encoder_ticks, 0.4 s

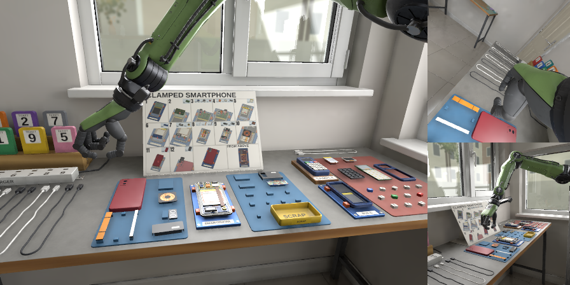R joints -52 125 90 -1 126, 541 -461 153, 3 -1 -100, 100 -3 3, 9, tips 18 30 107, 18 64 107, 6 43 74, -10 40 66. Torso joints 683. Base. Camera 383 94 375, -16 -93 -32, -99 17 2
1452,3476,3070,2032,3485,9,18,30,107,18,64,107,6,43,74,-10,40,66,683,0,0,2048

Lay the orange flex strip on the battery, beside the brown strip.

1462,3468,3069,2040,3477,9,18,30,107,18,64,107,6,44,74,-10,40,65,635,0,0,2048
